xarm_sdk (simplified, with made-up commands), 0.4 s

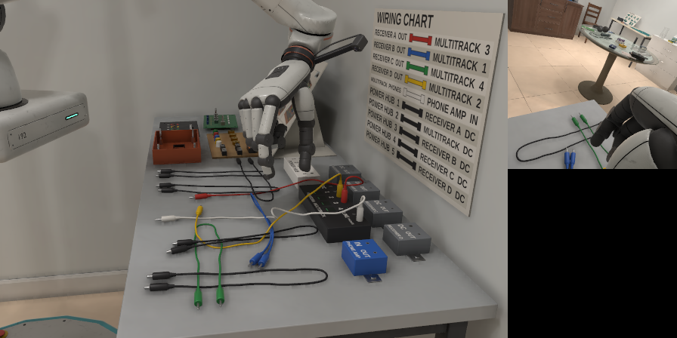R 670 7 149, 14 -24 -96, -53 -84 13, 49, tips 22 18 176, 21 115 178, 9 62 106, -14 58 94, -30 56 84. Base. Camera 779 -770 422, -20 92 -34, 98 21 0
arm.set_servo_cartesian([669.9, 7.4, 148.5, 172.4, -14.2, -30.5])
arm.set_gripper_position(304)
arm.move_thumb(21.6, 18.5, 176.5)
arm.move_index(20.9, 114.8, 178.3)
arm.move_middle(9.2, 62.3, 105.6)
arm.move_ring(-14.1, 57.6, 94.3)
arm.move_little(-30.0, 55.6, 84.2)
base.move(0.0, 0.0, 0.0)

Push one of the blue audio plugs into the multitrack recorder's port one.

arm.set_servo_cartesian([661.7, -10.9, 120.7, 176.6, -19.2, -57.7])
arm.set_gripper_position(306)
arm.move_thumb(21.7, 17.8, 176.4)
arm.move_middle(9.2, 62.3, 105.7)
arm.move_little(-29.5, 55.1, 83.6)
base.move(-0.1, -0.2, 0.0)
